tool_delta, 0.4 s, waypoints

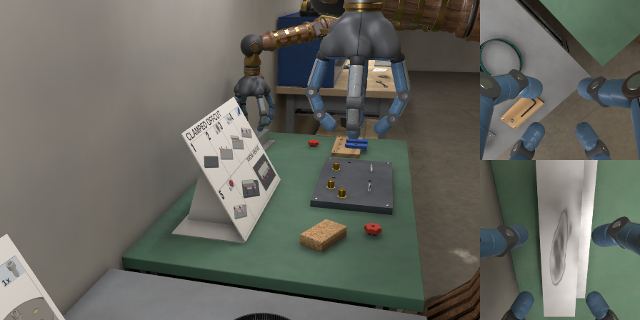R 40 471 1780, 0 100 0, 43 0 -90, 100, tips 0 -60 179, 59 0 179, 0 60 179, -60 0 179. L 191 213 801, 0 100 0, 28 0 96, 60, tips 0 40 179, 40 0 179, 0 -40 179, -39 0 179. Base. Camera 1397, 0 33 94, 100 1 0

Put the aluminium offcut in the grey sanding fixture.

R498501544500500501499t500500500i500500500m500499500r500500500 L500500500500500500499t500500500i500500500m500500500r499500500 B500500500
